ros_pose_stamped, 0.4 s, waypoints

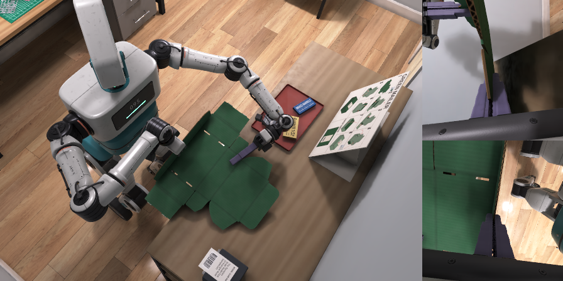R 326 10 129, -1 26 -97, -100 2 1, 3. L 513 125 83, -28 -94 -21, -14 25 -96, 3. Base. Camera 795 -418 1348, -28 39 -88, 79 62 2
right_pose: {position: {x: 0.3255, y: 0.0104, z: 0.1294}, orientation: {x: -0.694, y: 0.708, z: 0.097, w: 0.090}}
right_gripper: {position: 0.0026}
left_pose: {position: {x: 0.5127, y: 0.1252, z: 0.0826}, orientation: {x: -0.029, y: -0.776, z: 0.611, w: 0.154}}
left_gripper: {position: 0.0027}
base: {forward: 0.0000, left: 0.0000, turn_left: 0.000}

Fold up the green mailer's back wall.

right_pose: {position: {x: 0.3391, y: 0.0089, z: 0.1191}, orientation: {x: -0.700, y: 0.705, z: 0.083, w: 0.077}}
right_gripper: {position: 0.0004}
left_pose: {position: {x: 0.5248, y: 0.1180, z: 0.0932}, orientation: {x: -0.192, y: -0.778, z: 0.597, w: 0.020}}
left_gripper: {position: 0.0003}
